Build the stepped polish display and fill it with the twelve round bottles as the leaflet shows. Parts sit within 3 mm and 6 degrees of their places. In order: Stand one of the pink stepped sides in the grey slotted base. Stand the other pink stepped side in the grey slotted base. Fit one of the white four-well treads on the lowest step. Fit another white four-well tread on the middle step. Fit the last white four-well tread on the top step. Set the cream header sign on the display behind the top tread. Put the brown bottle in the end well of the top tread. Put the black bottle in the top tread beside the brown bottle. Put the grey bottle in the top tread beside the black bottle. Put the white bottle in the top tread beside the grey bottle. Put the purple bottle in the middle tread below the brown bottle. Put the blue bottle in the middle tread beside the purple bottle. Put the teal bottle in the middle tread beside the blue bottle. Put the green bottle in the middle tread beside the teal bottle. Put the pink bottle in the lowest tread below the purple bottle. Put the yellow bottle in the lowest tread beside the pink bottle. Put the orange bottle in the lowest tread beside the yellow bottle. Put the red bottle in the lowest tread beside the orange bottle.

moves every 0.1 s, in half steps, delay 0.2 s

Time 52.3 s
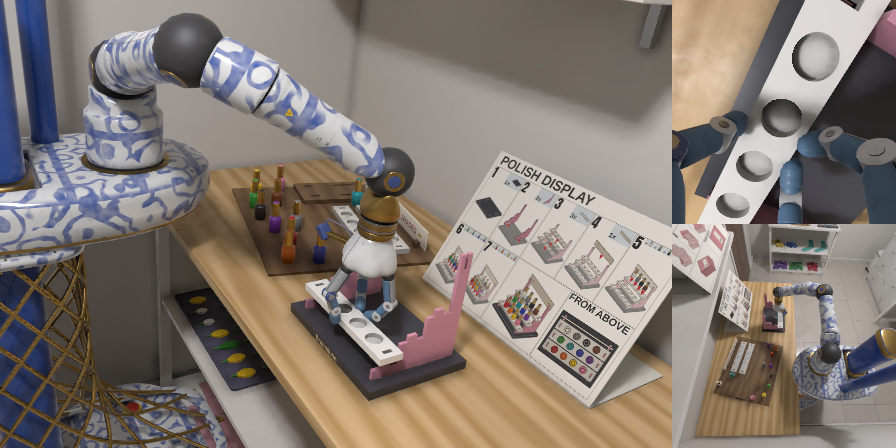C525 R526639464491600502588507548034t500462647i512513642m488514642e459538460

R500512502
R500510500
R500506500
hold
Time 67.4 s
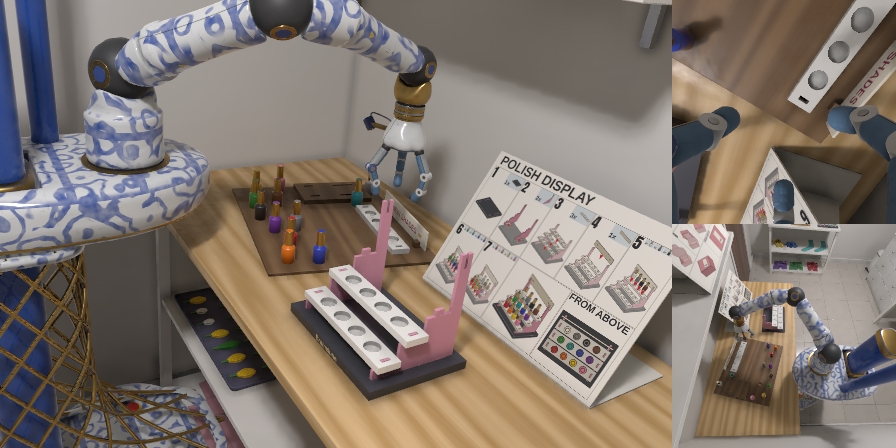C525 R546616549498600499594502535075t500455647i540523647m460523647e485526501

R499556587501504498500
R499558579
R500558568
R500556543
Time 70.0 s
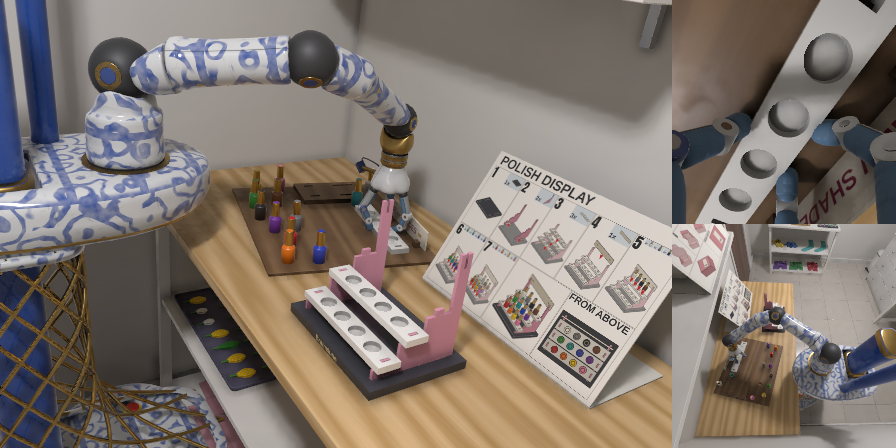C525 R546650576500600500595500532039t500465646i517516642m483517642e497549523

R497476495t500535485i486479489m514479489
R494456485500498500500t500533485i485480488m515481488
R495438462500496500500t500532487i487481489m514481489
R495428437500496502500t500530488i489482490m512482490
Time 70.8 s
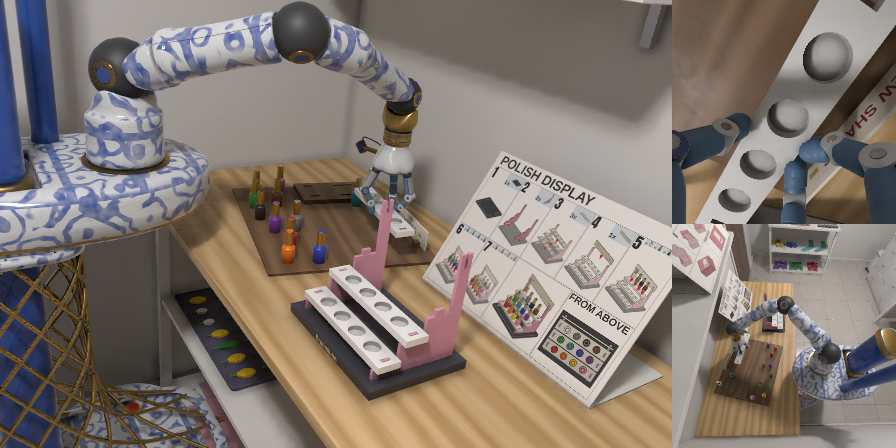C525 R545629559499600500594500535032t500464646i509516641m491516641e491534508

R501432413499494502500t500524492i495486495m505486495
R503432413499494502500m504487495
R501434411499494502500i496487496e461464458
R501436411499494502500t500523493m504487496
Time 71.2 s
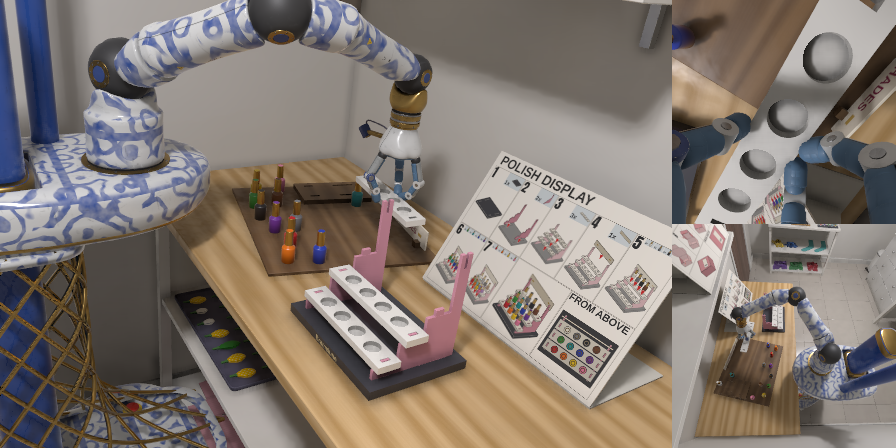C525 R545617543498600500592502539033t500464646i509516641m491516641e485527498

R501436411499494502500
R500440409498494500500
R493448405498494500500t500522492i497487496m503488496
R488456402499494502500t500521493i498488497m502488497
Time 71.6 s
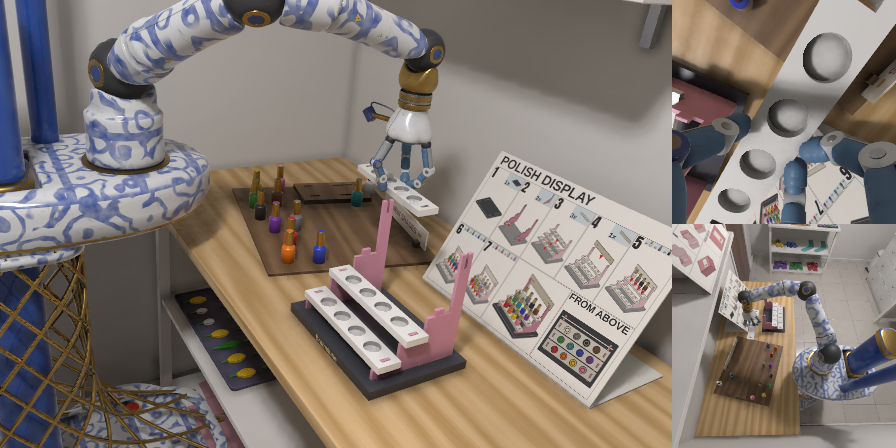C525 R545601520497600499590503544033t500464647i509516641m490516641e474519487

R485470399499496502500t500520493i499488497m501489497
R485484397499496502500i499489498m501489498
R480500396498494500500m501489498
R481518398498494500500t500521493
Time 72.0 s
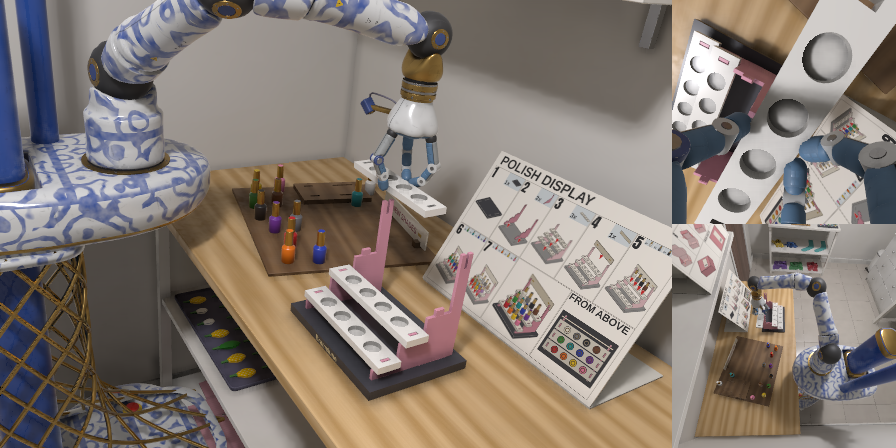C525 R542594501497600499588504547033t500464647i510516641m490516641e468517481

R486542411499496502500
R496564427499496502500
R513580445
R524588463500498500500t500520494i499489498
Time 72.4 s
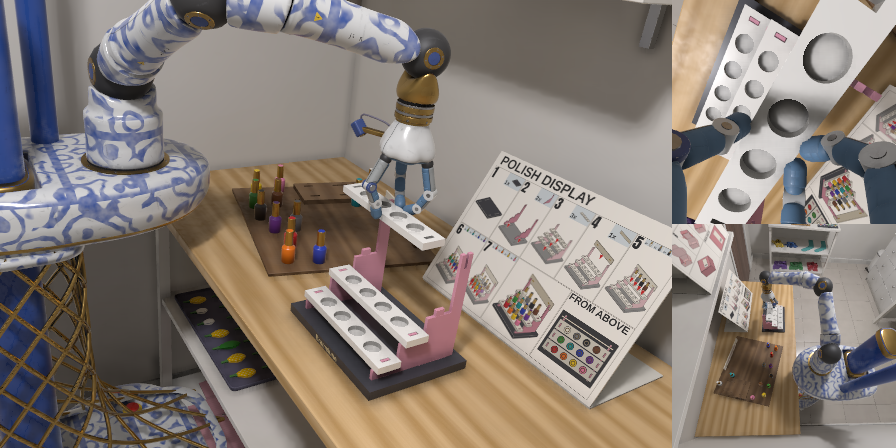C525 R538601481495600498586505550033t500464647i510516641m490516641e462520472

R530578486
R527556502
R516528506498500499500t500519494i500489498m500490498
R505508503
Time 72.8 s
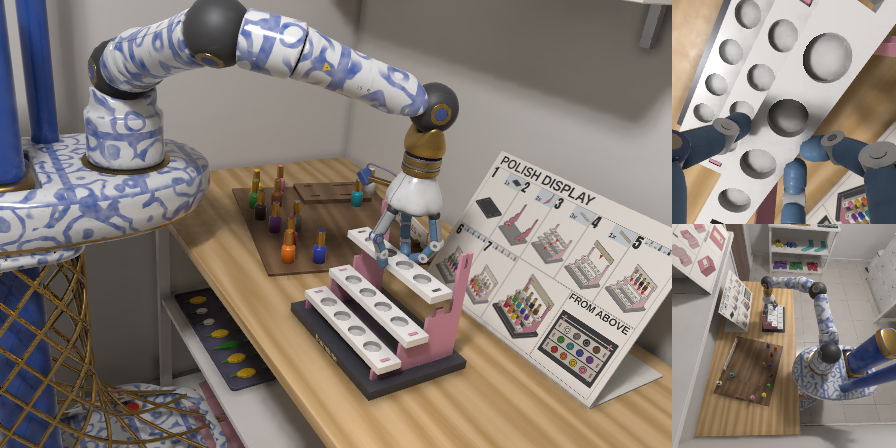C525 R543618474494600498586506552034t500464647i510516641m490516641e467532469

hold
hold
hold
hold
R503502503500500502500
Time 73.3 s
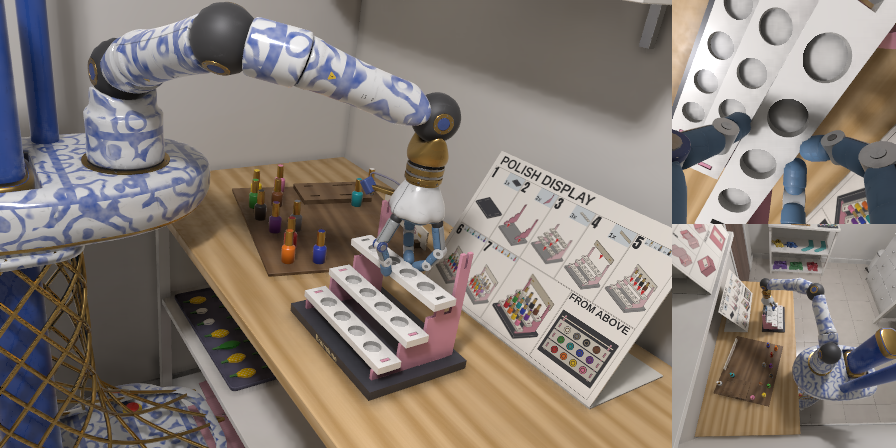C525 R544620475495600497586505551034t500464647i510516641m489516641e469535470

R508504506499502504500
R507504504
R504506501
R500506500
R500508500
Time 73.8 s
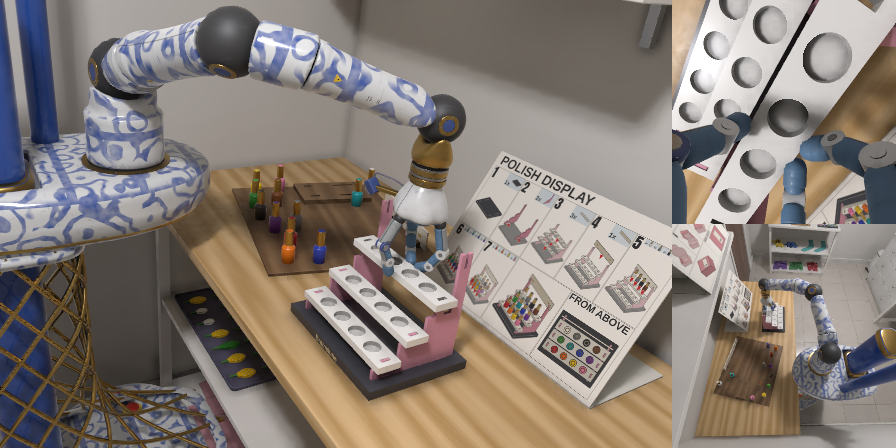C525 R545621475493600497586507551034t500464647i510516641m489516641e471536471

R500510500
R500510500
R500510500
R500510500
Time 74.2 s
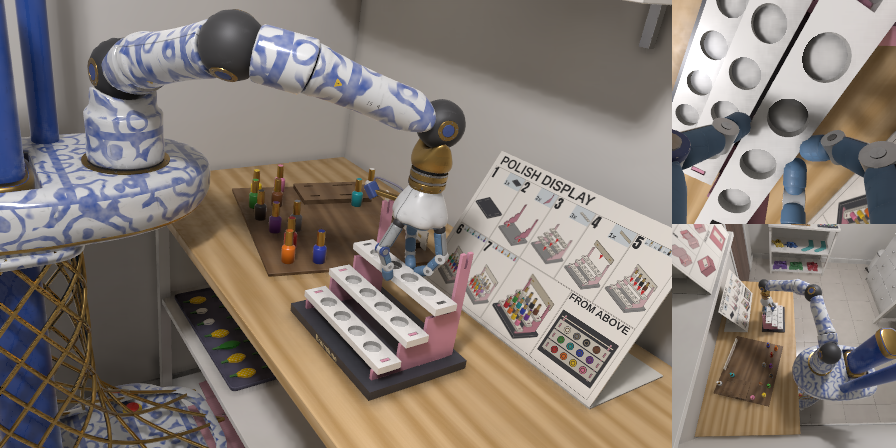C525 R545624475493600497586507551034t500464647i510516641m490516641e472538471

R500508500
hold
hold
Ri499492498m501492498
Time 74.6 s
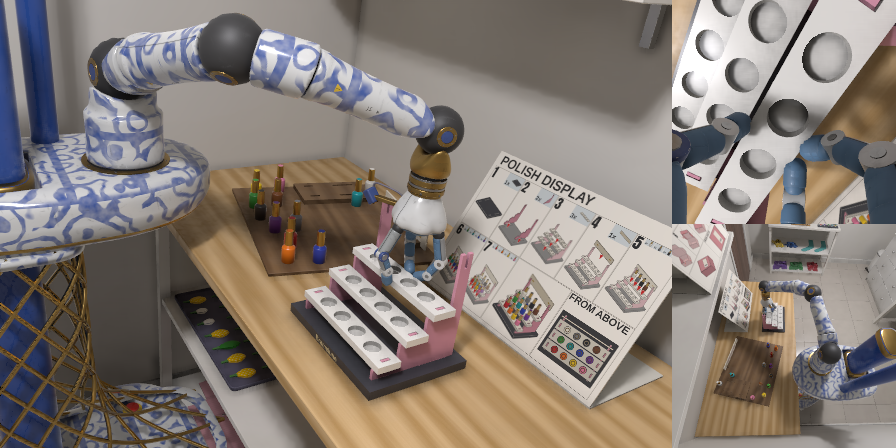C525 R545625475493600497586507551034t500464647i510516641m490516641e472538471

Rt500513496i504495501m496495501
Rt500500499i517502504m483502504
Rt500492499i526507505m475507505
Rt500491500i526508504m474508504
Rt500492500i519505502m481505502
Rt500497500i507501500m492501500
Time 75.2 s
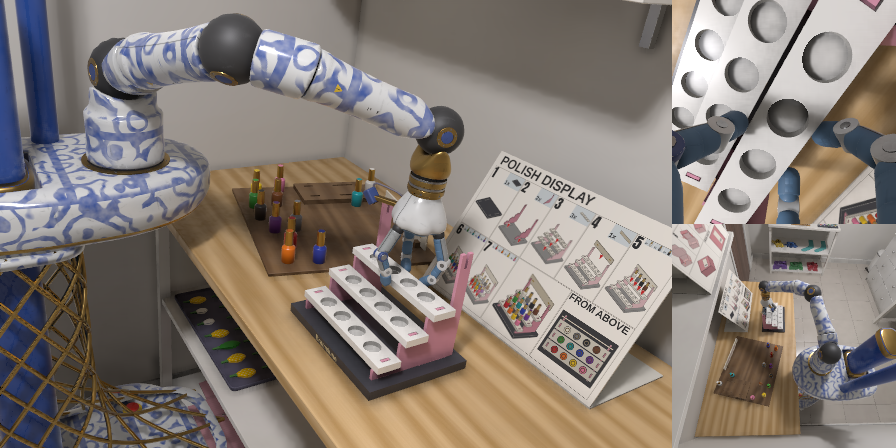C525 R545626475493600497586507551064t500458646i532522646m468522646e472538471

Rm499499500
Rt500501500
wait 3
R500478502t500505500i495497500m505497500
R501458506t500511500i490494500m510495500
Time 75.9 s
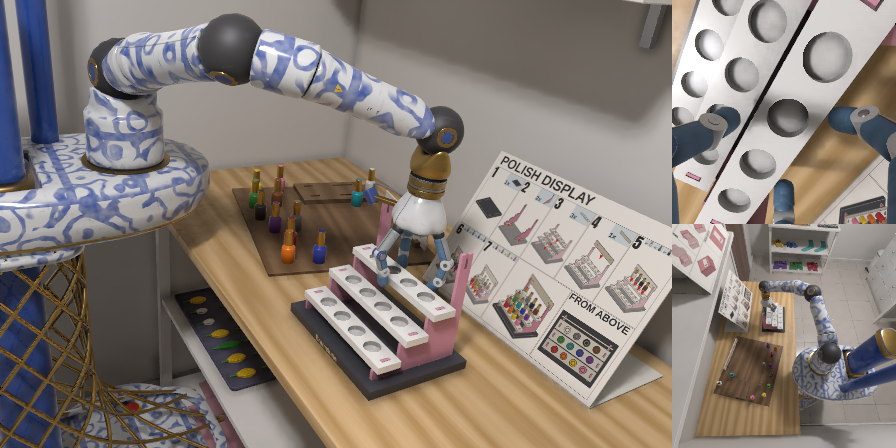C525 R545626475493600497586507551074t500455647i539523646m461523647e472538471

R509458518500502500500t500512500i490494500m510494500
R519470536500504500500t500512500i490494500m510494500
R531484558502504500500t500512500i490494500m511494500
R540492579502506500500t500507500i490494500m510494500
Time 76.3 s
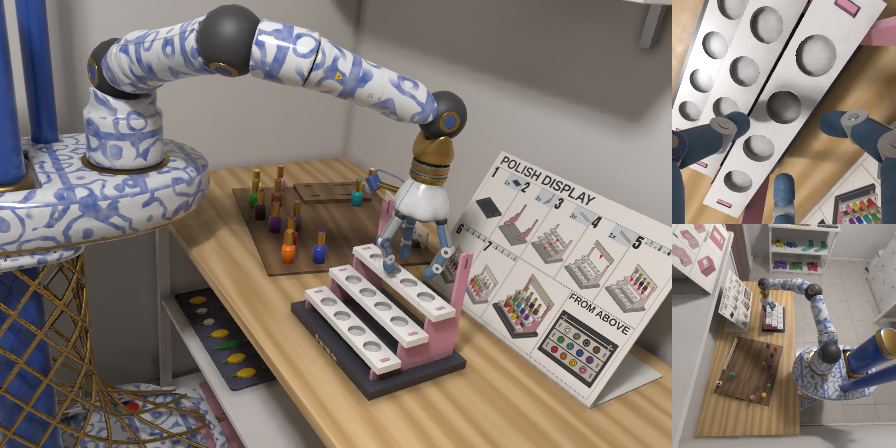C525 R546619477493600497586507550056t500465647i532518647m469518647e472535472

R544500588501506498500t500508497i490494496m510494496
R543504592501506498500t500502500i499499500m502499500
R536506594501506498500t500503500i496498499m504498499
R528506598501508498500t500511496i485492494m515491493
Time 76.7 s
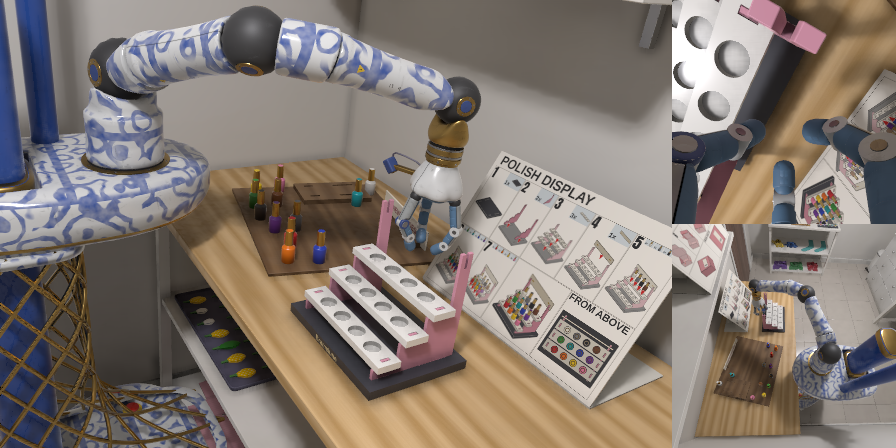C525 R554617492494600498588506547030t500476646i520511646m481511646e479537481

R515506601501508496500t500501500i499500500m501499500
R501506603501508496500t500497502i504502503m495503503
R492506601501506498500t500494503
R490506601501506498500i504502502e515488544
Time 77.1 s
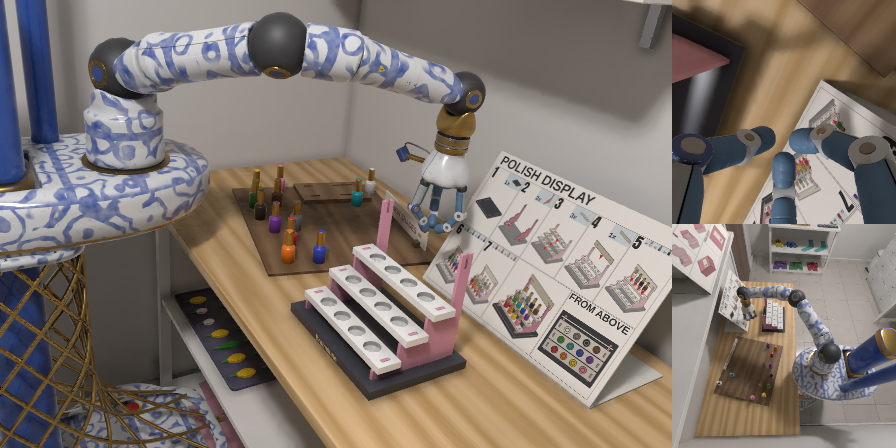C525 R561619517496600499591504541015t500482645i513508644m488507644e487538494

R488506602501508498500
R486506602501508498500
R488508600501506498500
R488508602501504498500
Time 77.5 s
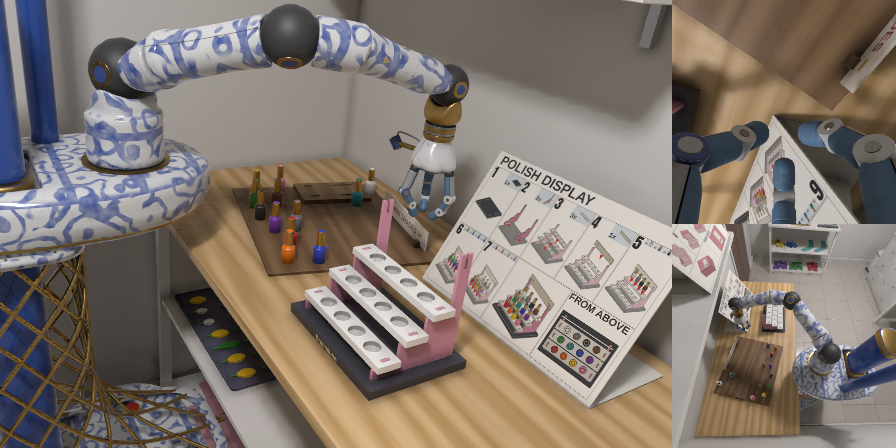C525 R559620536498600499593502537027t500478647i519511647m482511647e490536501

R488510602501504498500
R487512598502506500500
R489518587
R491524572500502500500
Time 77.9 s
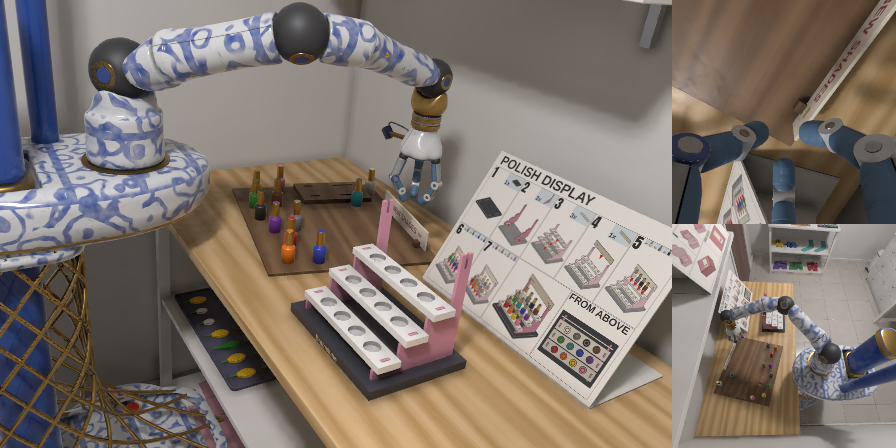C525 R556622561500600500595500533027t500478647i519511647m481511647e494538516

R495534545
R499536521
R500524506
hold
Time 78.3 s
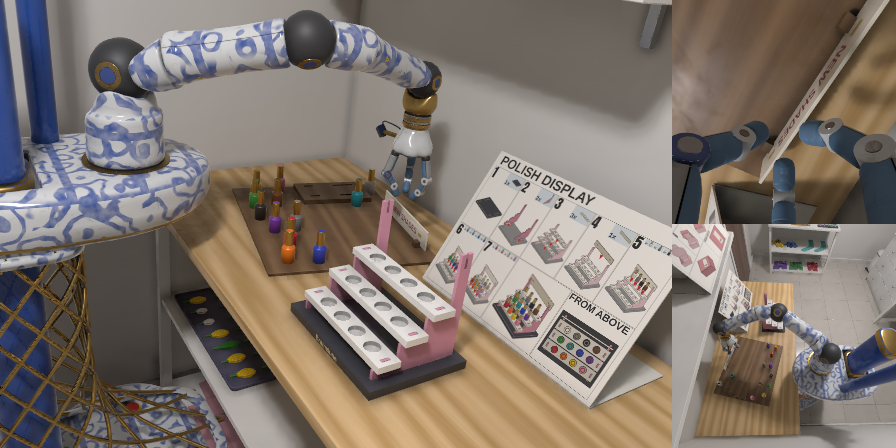C525 R555628574499600500595501531027t500478647i519511647m481511647e496543524

hold
hold
R511512503
R522524507
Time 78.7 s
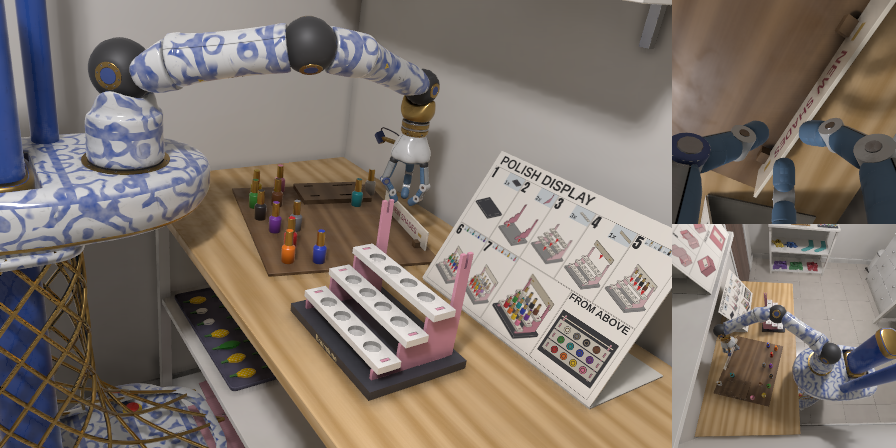C525 R555630575499600500595501531027t500478647i519511647m481511647e496543524

R525532510500498500500
R523532509
R514532505
R504532501
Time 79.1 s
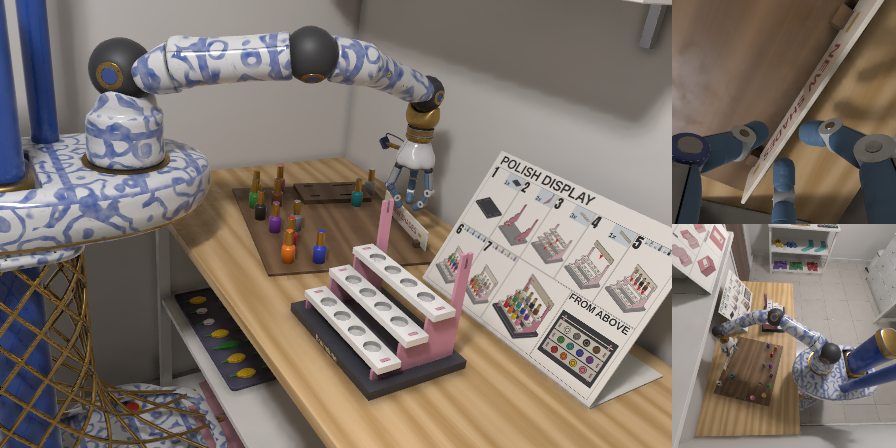C525 R559636576499600500595501532027t500478647i519511647m481511647e498551529

R500534502
R500532502
R500520500
hold
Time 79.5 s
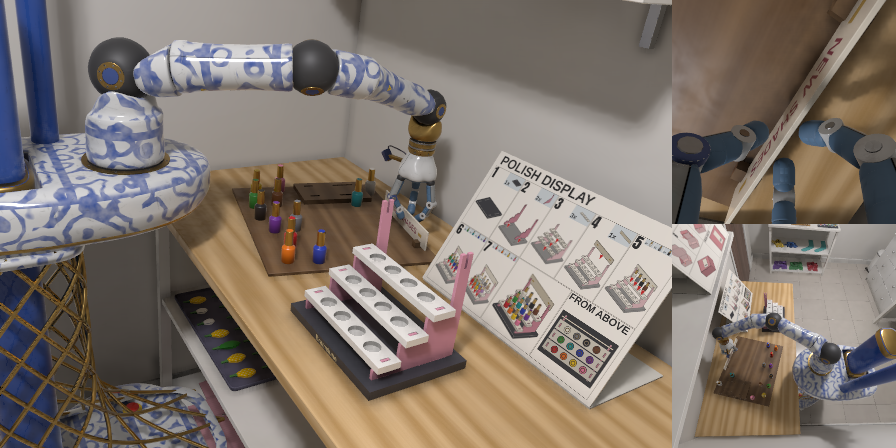C525 R560642576499600500595501532027t500478647i519511647m481511647e498554531

hold
hold
Rt500503500i497498500m503498500
Rt500505500i495497500m505497500
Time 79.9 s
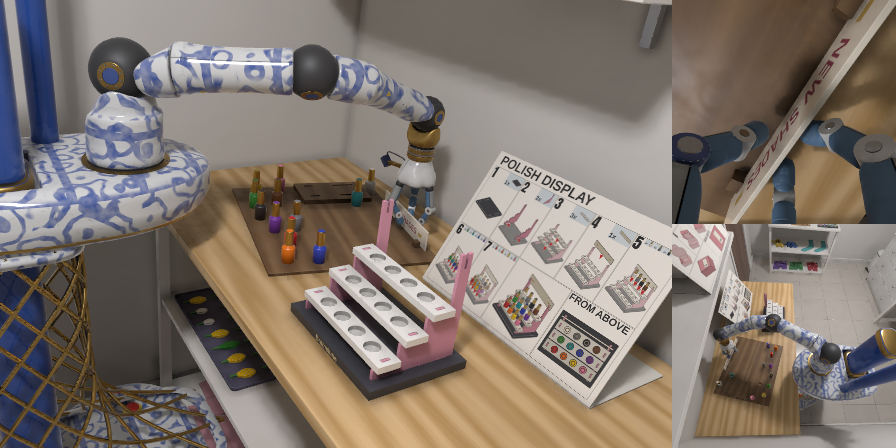C525 R560645576499600500595501532027t500478647i519511647m481511647e498556531

Rt500505500i495497500
Rt500505500i495497500m505497500
Rt500505500i495497500m505497500
Rt500505500i495497500m505497500
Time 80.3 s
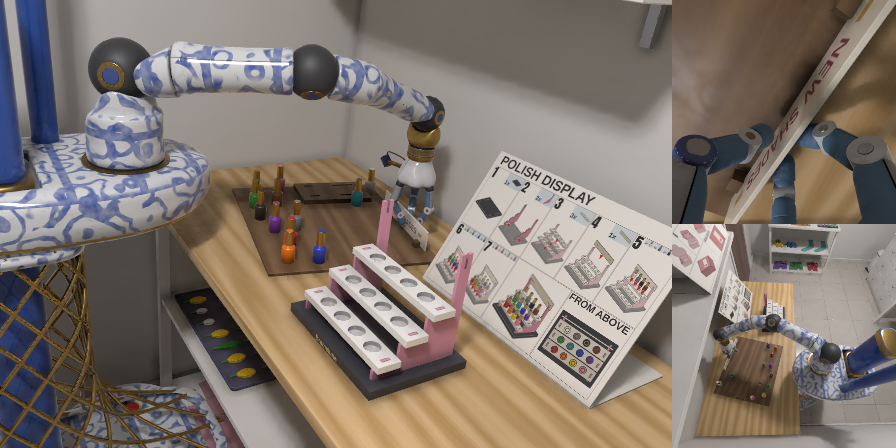C525 R560645576499600500595501532017t500483647i514508647m486508647e498556531

Rt500505500i495497500m505497500
Rt500505499i494497499m505497499
Rt500500499i494496499m501499499
Rt500507497i492494495m509494495
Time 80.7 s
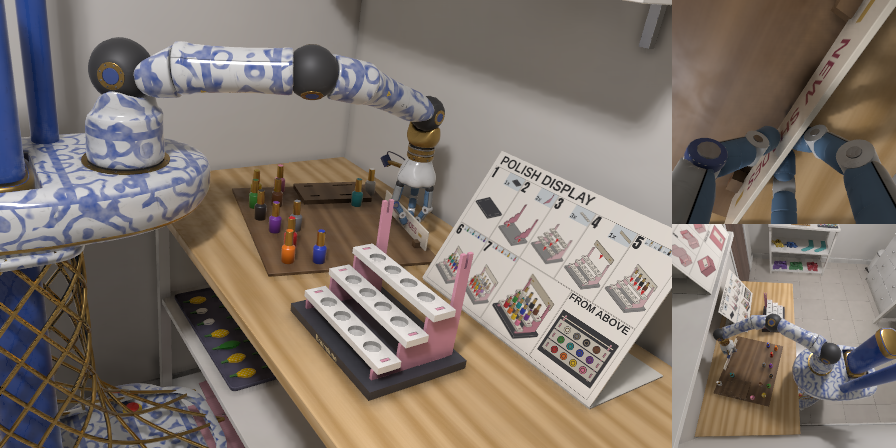C525 R560645576499600500595501532005t500488647i509506648m491505648e498556531

Rt500519489i480487484m522486484
Rt500530480i470481470m532481470
R500496500t500531477i468480467m533480467
R500482500t500530479i467480467m533480467
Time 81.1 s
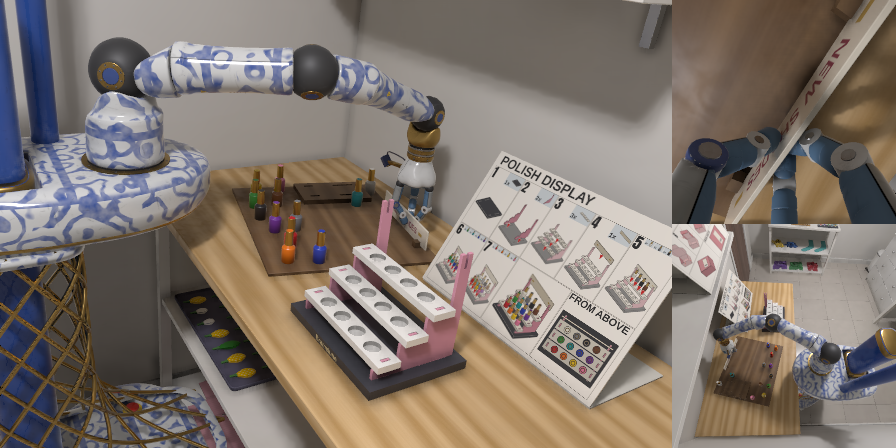C525 R560645576499600500595501532000t500490646i505504646m495504646e498556531

R499464496
R497452480502498500500
R494446458502496500500i468480467
R490442434500496500500
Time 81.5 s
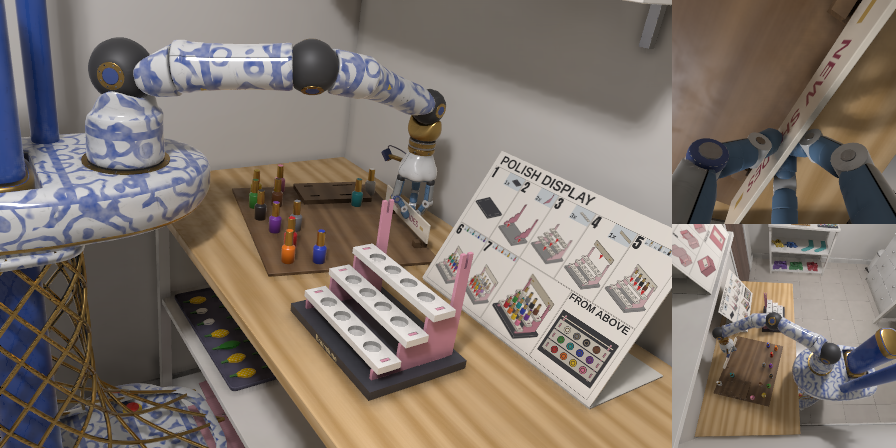C525 R560640576500600500595500532000t500490646i505504646m495504645e498553530

R488444418500494500500
R488448410500494502500
R489450406500494502500
R491452405500494502500
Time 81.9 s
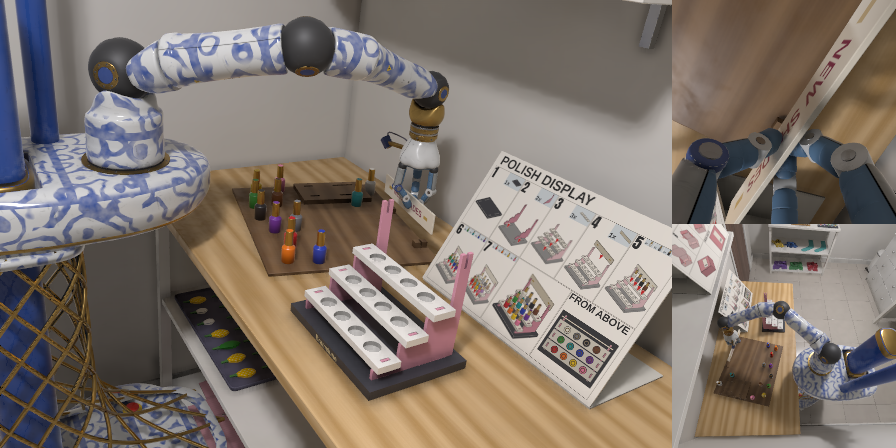C525 R558628561501600501593499536000t500490646i505504646m495504645e495542516

R493452407500494502500
R495454406500492502500
R495454406500492502500
R493454407500494502500e468472454
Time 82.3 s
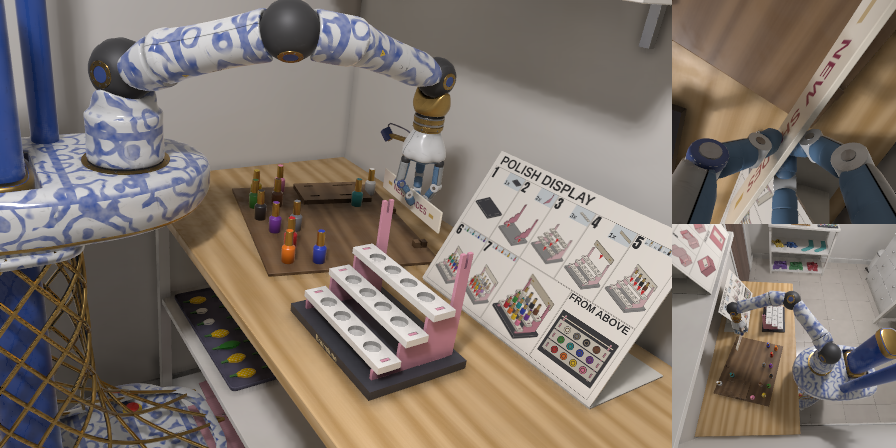C525 R556616538500600502591499541000t500490646i505504646m495504645e487533498

R495452406500494500500
R495452406500492500500
R496450408500492502500
R496452408500494502500
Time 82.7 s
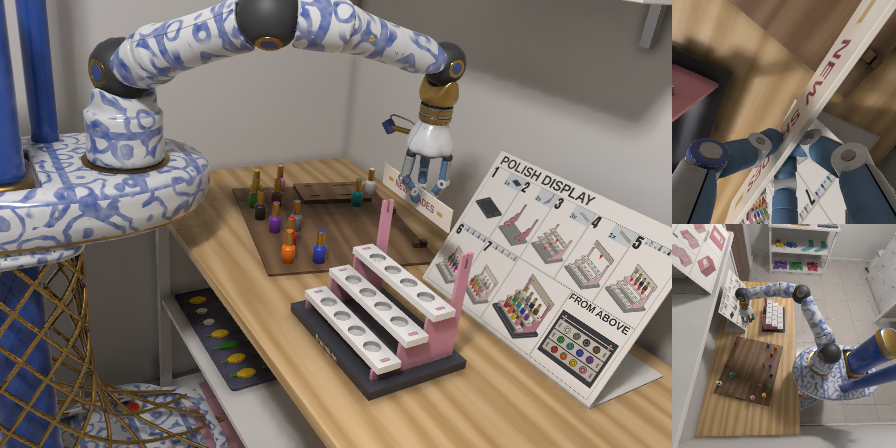C525 R555607520500600502589499545000t500490646i505504646m495504645e482528490

R496452408500494500500
R495452406500494500500
R497456406
R498468408500496500500
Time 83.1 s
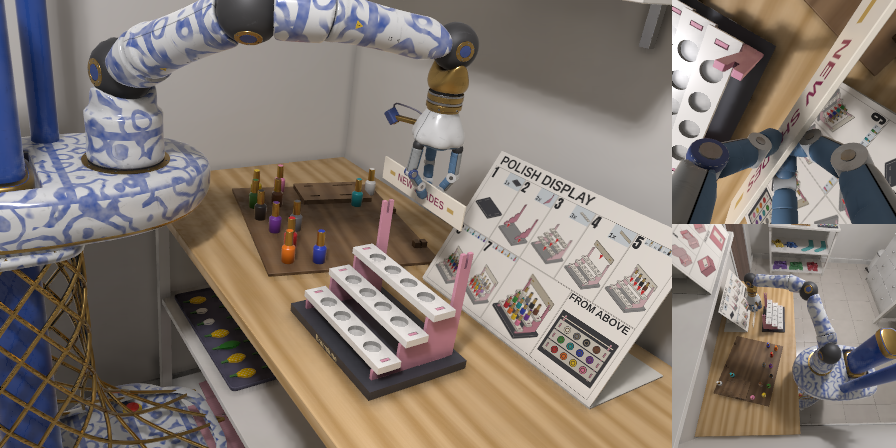C525 R553595497499600503587499550000t500490646i505504646m495504645e474525481

R497482412
R496500427
R498516449
R500516473
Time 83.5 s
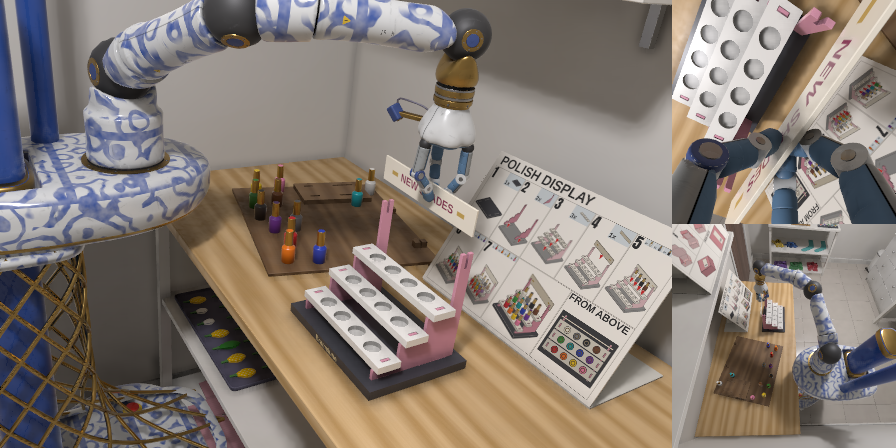C525 R553590480499600504586499551000t500490646i505504646m495504645e472527478

hold
R500498500
hold
R500500500500500502500
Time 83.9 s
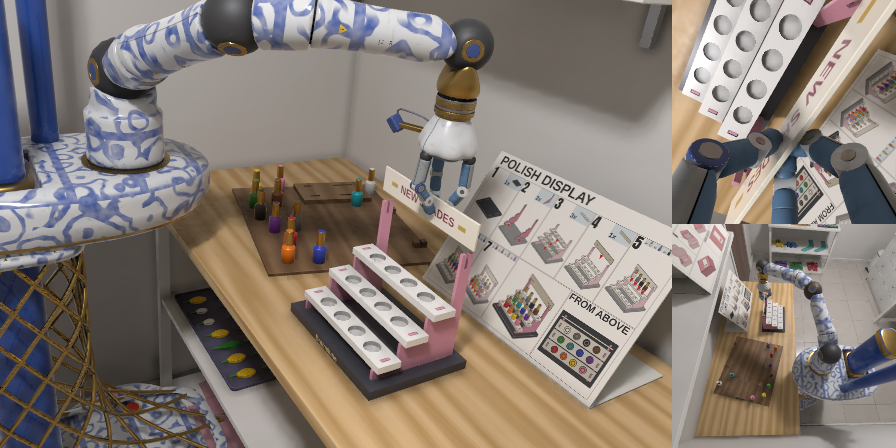C525 R552593475499600503586500551000t500490646i505504646m495504645e472529476

R502504500503500505500
R502510500504500507500
R502510500503500505500
R500506500502500501500
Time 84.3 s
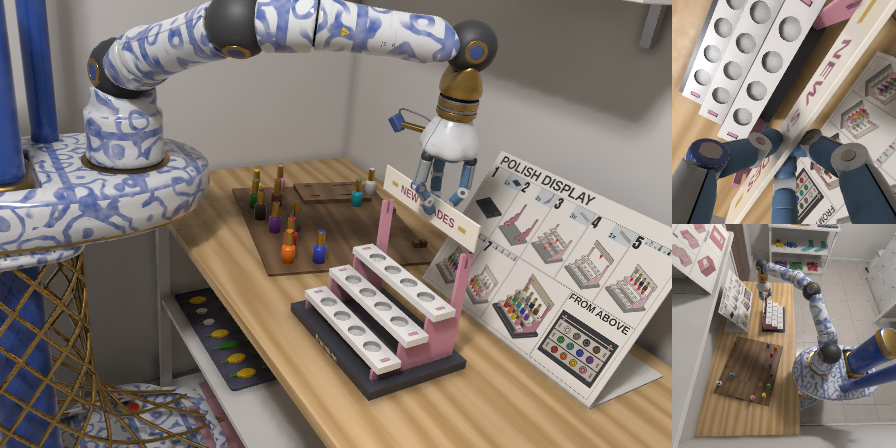C525 R553593475496600505586501551000t500490646i505504646m495504645e473530476

R500504500
R502504501
R505502503
R503502503500500502500
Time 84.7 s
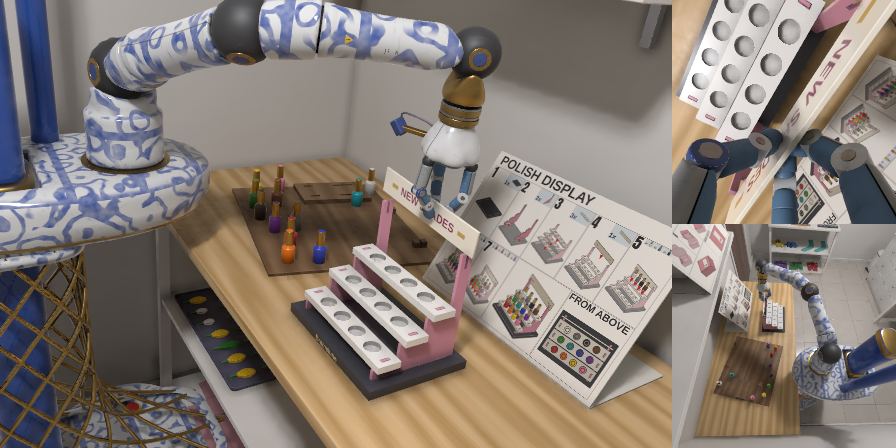C525 R553595475495600506586501551000t500490646i505504646m495504645e475532477

R500504500
R500504500500502498500
R500506500
R498506500498502499500
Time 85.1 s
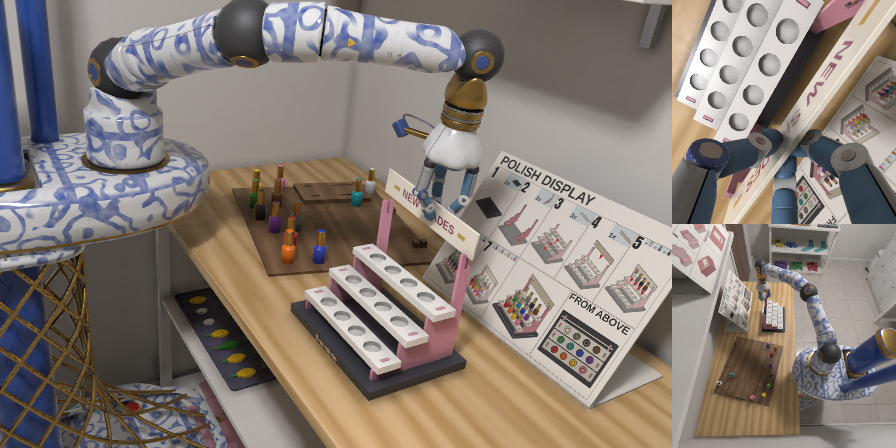C525 R553596475494600506586502551000t500490646i505504646m495504645e476533478

R500506500496500499500
R500504500
R498504500498500499500
hold
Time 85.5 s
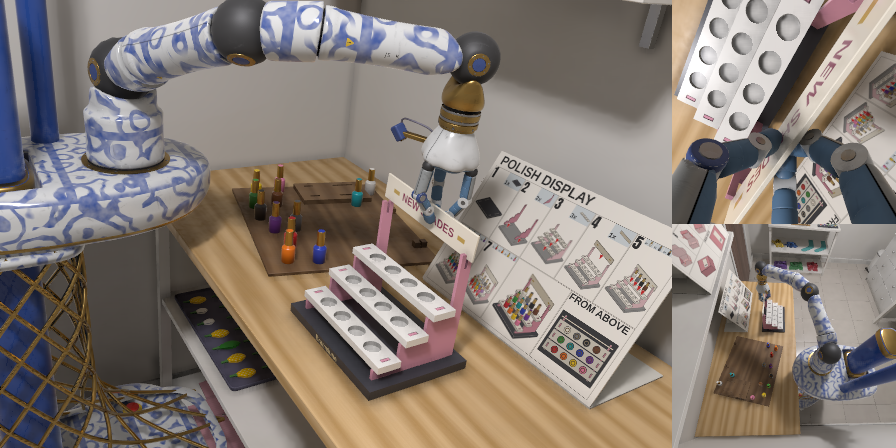C525 R553597476495600504586502550000t500490646i505504646m495504645e475532477

R498502500500498498500
R498502500500496498500
R498502499498498499500
R498502500
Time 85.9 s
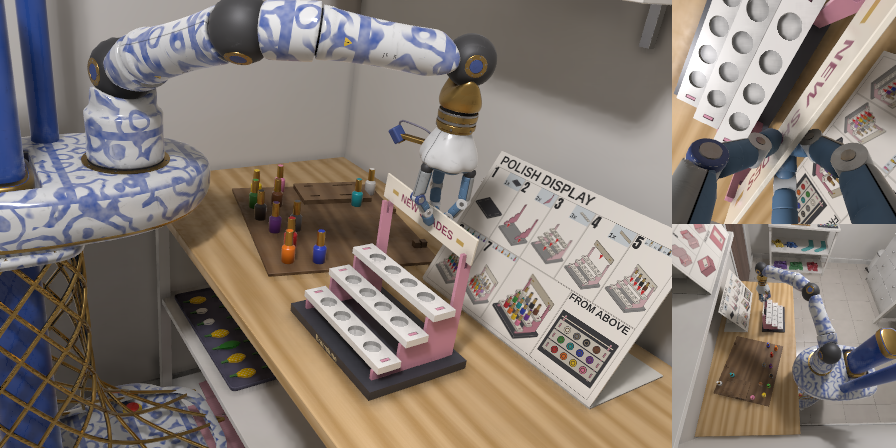C525 R553598475496600503586501552000t500490646i505504646m495504645e474532476

R500504502498500499500
R502506500
R502508500
R500512502500502500500
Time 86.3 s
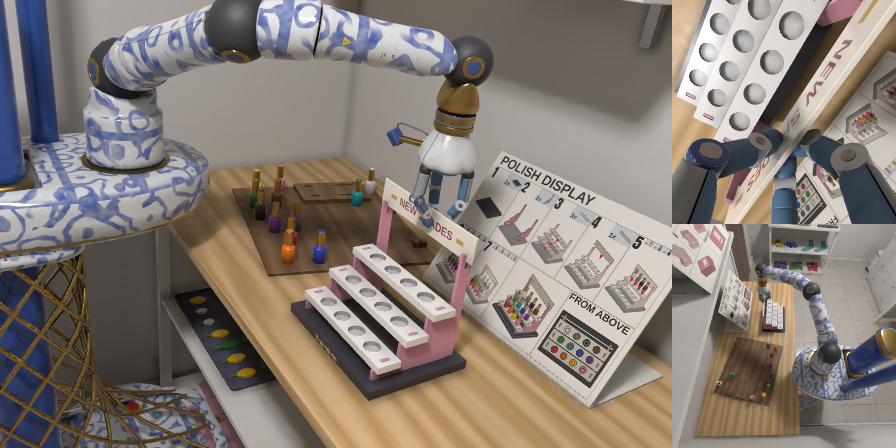C525 R553599475497600502586502552000t500490646i505504646m495504645e473531476

R500514502
R500514500
hold
R500502502498500499500
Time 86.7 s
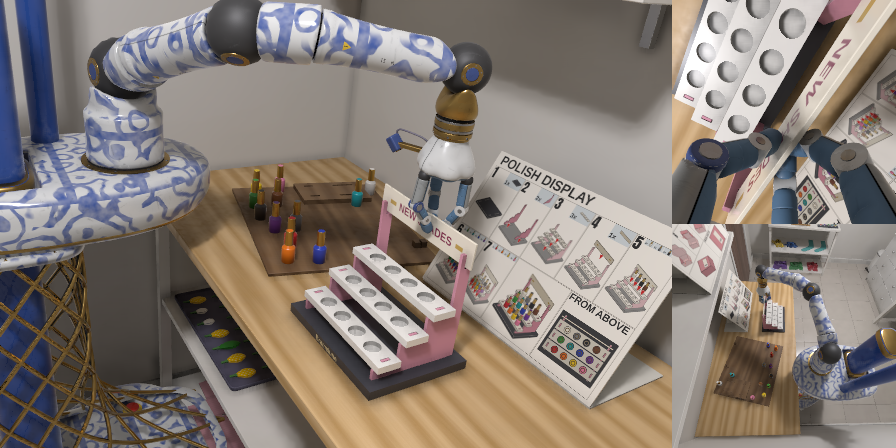C525 R553602475497600501586502551000t500490646i505504646m495504645e473532475

hold
R500500500500500500500
hold
Rt500523486i474484477m526484477
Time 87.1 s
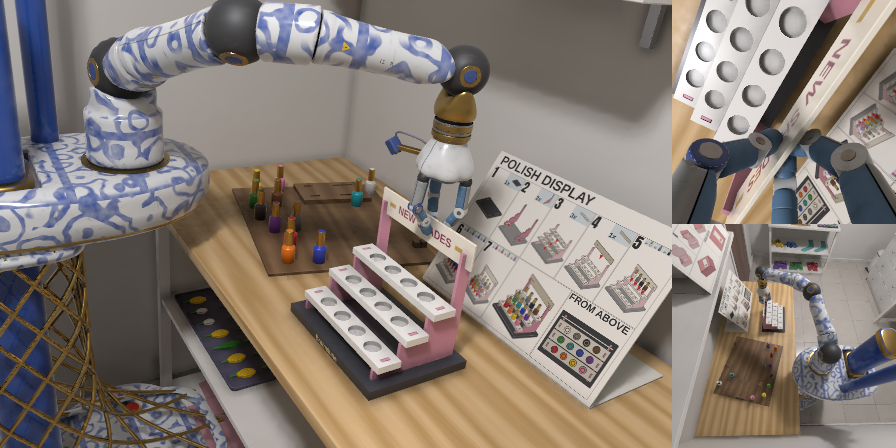C525 R553602475498600500586502551000t500490646i505504646m495504645e473532475

Rt500508496i490494494m510494494
Rt500499500i501500500m499500500
Rt500499500i501500500m499500500
Rt500499499i501500499m499500499
